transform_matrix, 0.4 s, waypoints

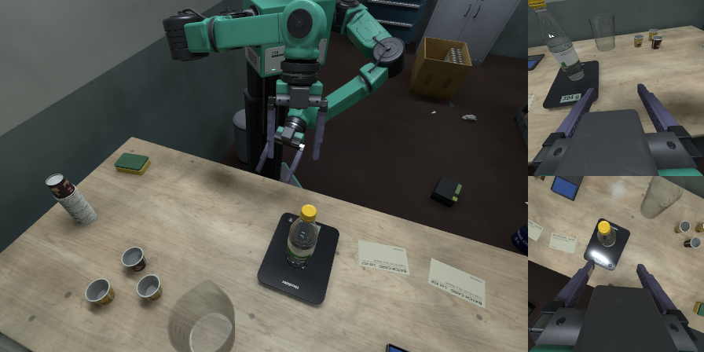R 562 -241 303, 31 -15 -94, -44 -90 0, 80. L 439 -220 108, 58 -69 -42, -76 -65 0, 80. Camera 909 -462 681, -61 27 -74, 40 92 1
right matrix: 0.843 -0.438 0.313 0.562 -0.411 -0.899 -0.151 -0.241 0.347 -0.002 -0.938 0.303; gripper: 0.080
left matrix: 0.275 -0.763 0.585 0.439 -0.323 -0.646 -0.691 -0.220 0.905 0.001 -0.424 0.108; gripper: 0.080

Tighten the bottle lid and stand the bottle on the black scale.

right matrix: 0.842 -0.446 0.303 0.560 -0.418 -0.895 -0.156 -0.241 0.341 0.004 -0.940 0.303
left matrix: 0.268 -0.764 0.587 0.439 -0.325 -0.645 -0.692 -0.220 0.907 -0.005 -0.421 0.108
